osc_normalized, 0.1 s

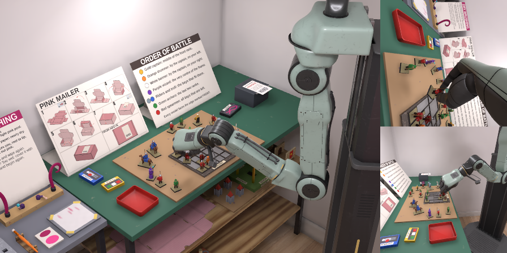R 468 -185 121, 2 -59 -81, 99 -9 9, 1, tips 19 42 148, 22 69 150, 8 54 76, -14 52 67. Base. Camera 287 1518 1370, 8 -83 -55, -100 -9 -1

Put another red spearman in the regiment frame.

[-0.032, -0.051, 0.010, 0.000, -0.001, 0.094, 1.00, 0.000, 0.000, 0.000, 0.000, 0.000, 0.000, 0.000, 0.000, 0.000, 0.000, 0.000, 0.000, 0.000, 0.000, 0.000]
